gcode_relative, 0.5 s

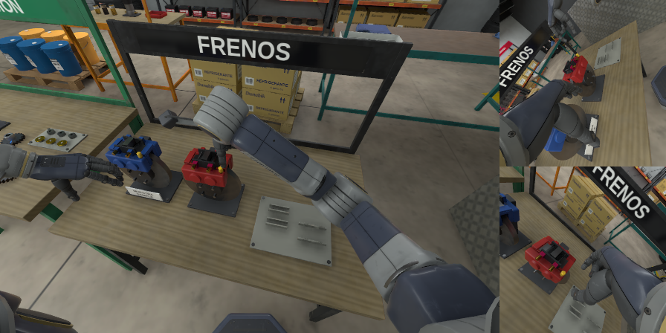R 504 68 344, 1 6 -100, 100 -5 0, 30, tips 15 15 125, 15 77 125, 6 44 74, -10 40 66, -22 39 59. L 435 413 278, 11 -13 -99, -35 92 -16, 96, tips 15 12 123, 21 -106 124, 4 -106 125, -13 -107 122, -28 -104 102. Base. Head 0 49. Camera 110 2 744, 66 0 -75, 0 -100 0

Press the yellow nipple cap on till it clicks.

T1 G91 G1 X-7.9 Y-3.8 Z5.3 A0.0 B0.0 C0.0 S28.8
T2 G91 G1 X0.5 Y-0.1 Z-0.2
